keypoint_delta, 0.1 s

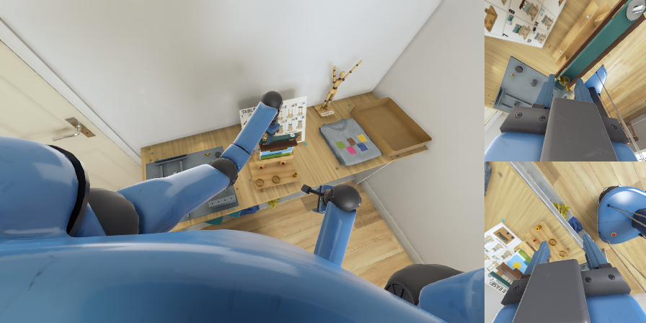R 309 704 205, 8 97 24, -22 25 -94, 66. L 110 681 503, 0 100 0, 65 0 -76, 41. Base. Camera 1734, 0 88 48, 100 0 0

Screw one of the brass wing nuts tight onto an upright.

L500499501517500522484501476 B500500500
